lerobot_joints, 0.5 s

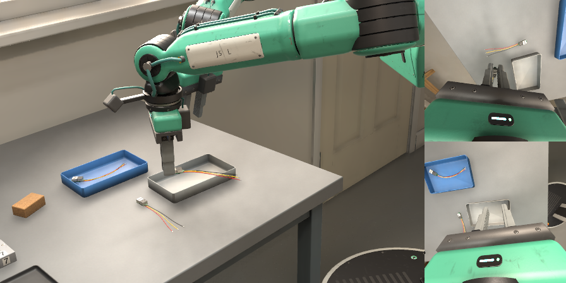R joints 95 -12 -98 58 86 -94 -56, 647 144 140, 16 -22 -96, -82 -57 0, 30. L joints 104 41 -116 74 105 -77 -147, 711 345 120, 1 0 -100, 7 -100 0, 11. Torso joints 638. Camera 739 1360 631, -10 -90 -42, -99 13 -5
{"right_j1.pos": 95.4, "right_j2.pos": -11.6, "right_j3.pos": -98.0, "right_j4.pos": 57.8, "right_j5.pos": 85.9, "right_j6.pos": -93.6, "right_j7.pos": -55.9, "right_grip.pos": 27, "left_j1.pos": 104.5, "left_j2.pos": 41.0, "left_j3.pos": -116.3, "left_j4.pos": 73.6, "left_j5.pos": 105.1, "left_j6.pos": -76.7, "left_j7.pos": -147.4, "left_grip.pos": 10, "t1.pos": 638.0}

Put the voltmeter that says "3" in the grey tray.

{"right_j1.pos": 99.5, "right_j2.pos": -10.4, "right_j3.pos": -104.6, "right_j4.pos": 71.9, "right_j5.pos": 72.3, "right_j6.pos": -81.6, "right_j7.pos": -79.1, "right_grip.pos": 27, "left_j1.pos": 104.5, "left_j2.pos": 34.5, "left_j3.pos": -115.6, "left_j4.pos": 73.6, "left_j5.pos": 106.2, "left_j6.pos": -76.6, "left_j7.pos": -133.6, "left_grip.pos": 7, "t1.pos": 637.8}
